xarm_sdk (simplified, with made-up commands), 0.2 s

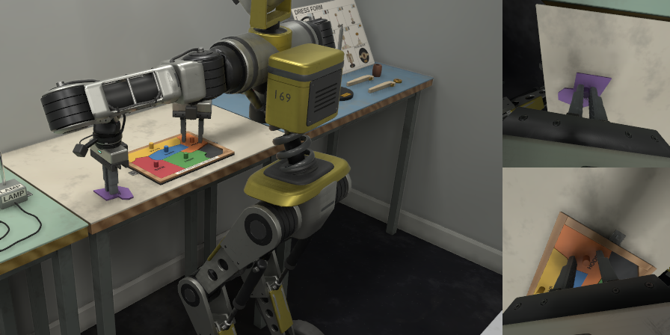R 351 -65 24, 1 0 -100, -79 -62 -1, 37. L 294 292 20, 0 0 -100, 98 -20 0, 11. Base. Camera -795 1159 767, 54 -71 -45, -79 -62 4
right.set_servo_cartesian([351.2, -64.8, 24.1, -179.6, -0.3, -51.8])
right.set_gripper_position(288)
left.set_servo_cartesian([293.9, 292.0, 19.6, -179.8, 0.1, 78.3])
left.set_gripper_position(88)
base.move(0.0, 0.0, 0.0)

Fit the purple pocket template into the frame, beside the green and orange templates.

right.set_servo_cartesian([351.6, -64.5, 24.6, -179.6, -0.4, -51.7])
left.set_servo_cartesian([293.9, 292.1, 20.2, -179.8, 0.1, 78.3])
left.set_gripper_position(0)
